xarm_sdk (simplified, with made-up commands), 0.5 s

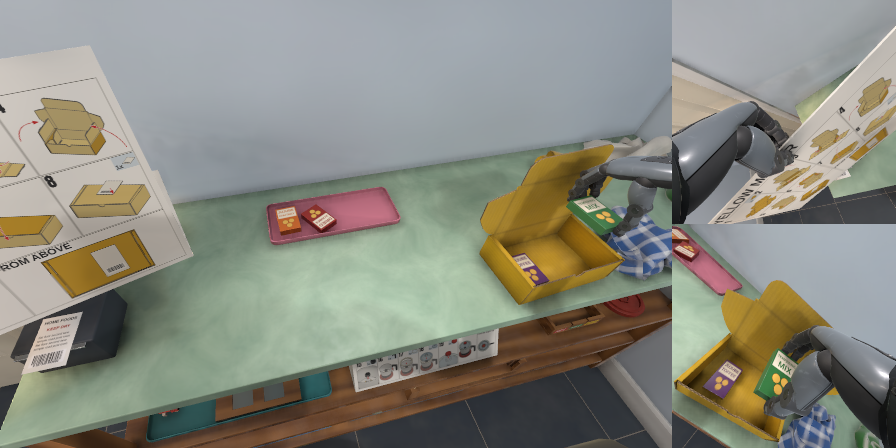R 434 -546 1000, 1 -3 -100, 99 12 0, 71, tips 16 4 124, 28 91 125, 6 93 125, -16 87 121. L 472 366 1263, -29 8 -96, -93 -26 26, 0, tips 17 -39 122, 24 -53 124, 6 -51 124, -13 -51 121. Base. Camera 129 -15 1396, 67 -13 -73, -19 -98 0
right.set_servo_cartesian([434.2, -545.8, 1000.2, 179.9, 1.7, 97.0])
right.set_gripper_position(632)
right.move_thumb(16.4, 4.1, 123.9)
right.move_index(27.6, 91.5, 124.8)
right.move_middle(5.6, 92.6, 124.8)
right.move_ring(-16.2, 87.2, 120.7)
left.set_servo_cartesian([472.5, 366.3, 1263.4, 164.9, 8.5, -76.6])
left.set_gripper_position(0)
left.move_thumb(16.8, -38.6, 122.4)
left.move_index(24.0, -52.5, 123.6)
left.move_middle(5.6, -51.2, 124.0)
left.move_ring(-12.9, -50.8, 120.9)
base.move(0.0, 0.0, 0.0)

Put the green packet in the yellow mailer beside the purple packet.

right.set_servo_cartesian([445.2, -567.5, 877.8, 180.3, 2.9, 97.1])
right.set_gripper_position(500)
right.move_thumb(17.7, 16.9, 124.3)
right.move_index(26.7, 82.7, 125.2)
right.move_middle(5.6, 88.7, 124.7)
right.move_ring(-15.7, 86.7, 120.7)
left.set_servo_cartesian([472.0, 366.1, 1264.4, 164.9, 8.5, -76.6])
left.move_thumb(21.8, -69.8, 106.1)
left.move_index(22.9, -36.0, 114.8)
left.move_middle(5.6, -38.2, 116.1)
left.move_ring(-12.9, -49.8, 120.5)
